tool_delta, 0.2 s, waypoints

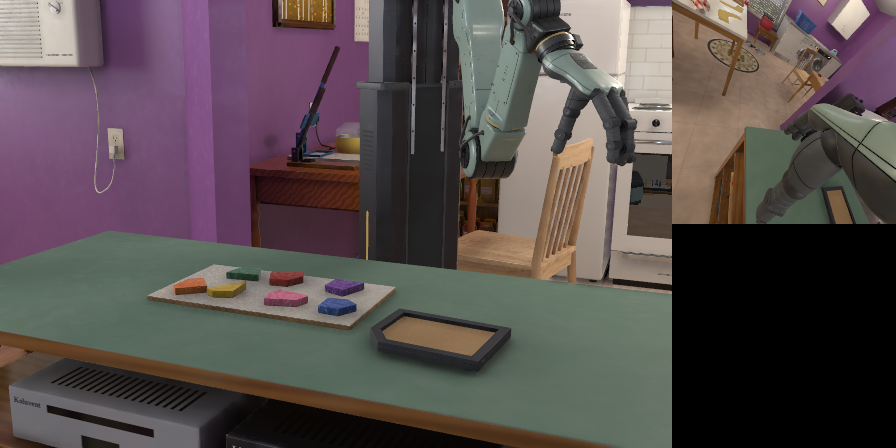R 421 161 1272, 0 100 0, 55 0 -84, 115, tips 19 -13 148, 27 125 149, 5 126 150, -16 126 145. Base. Camera 389, 0 22 98, 100 0 0

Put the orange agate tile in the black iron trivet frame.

R500500500500500500500t500500500 B513499439
